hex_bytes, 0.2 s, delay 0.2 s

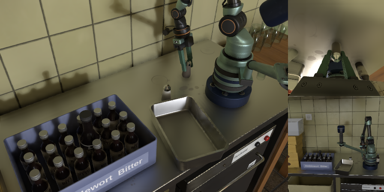R 187 651 971, 23 96 -18, 72 -4 69, 32. Camera 705, 0 64 77, 100 0 0

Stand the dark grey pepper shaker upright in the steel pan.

71873D6847A08056F8B8D
